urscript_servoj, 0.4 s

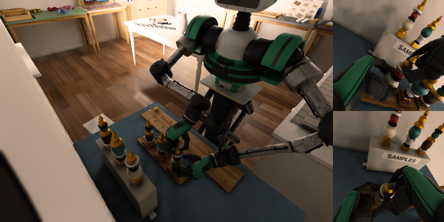R joints 66 7 -79 93 21 -93 107, 495 110 129, 13 24 -96, 91 -41 2, 10, tips 17 29 107, 18 64 109, 7 43 66, -10 40 58, -21 40 53. L joints 61 62 -102 106 114 28 33, 496 116 74, 31 -89 -33, -94 -33 1, 39, tips 15 -16 125, 24 -70 126, 7 -70 125, -10 -43 56, -22 -42 51. Torso joints 294. Base. Camera 797 381 702, -50 -56 -66, -75 66 1
servoj([1.1466, 0.1178, -1.3766, 1.6195, 0.3601, -1.6303, 1.8608]) # right
rq_move(229) # right
set_thumb([0.017, 0.029, 0.107]) # right
set_index([0.018, 0.064, 0.109]) # right
set_middle([0.007, 0.043, 0.066]) # right
set_ring([-0.010, 0.040, 0.058]) # right
set_little([-0.021, 0.040, 0.053]) # right
servoj([1.0633, 1.0764, -1.7841, 1.8510, 1.9942, 0.4857, 0.5756]) # left
rq_move(152) # left
set_thumb([0.015, -0.016, 0.125]) # left
set_index([0.024, -0.070, 0.126]) # left
set_middle([0.007, -0.070, 0.125]) # left
set_ring([-0.010, -0.043, 0.056]) # left
set_little([-0.022, -0.042, 0.051]) # left
set_torso([0.294])
set_base([0.000, 0.000, 0.0000])

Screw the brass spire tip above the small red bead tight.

servoj([1.1598, 0.1577, -1.3822, 1.6493, 0.3956, -1.5592, 1.7684]) # right
rq_move(205) # right
set_thumb([0.017, 0.021, 0.108]) # right
set_index([0.017, 0.072, 0.108]) # right
set_ring([-0.010, 0.039, 0.060]) # right
set_little([-0.021, 0.039, 0.055]) # right
servoj([1.0634, 1.0775, -1.7847, 1.8527, 1.9959, 0.4863, 0.5729]) # left
rq_move(192) # left
set_thumb([0.018, -0.048, 0.116]) # left
set_index([0.022, -0.056, 0.122]) # left
set_middle([0.006, -0.054, 0.119]) # left
set_little([-0.021, -0.042, 0.051]) # left
set_base([0.000, 0.000, -0.0001])
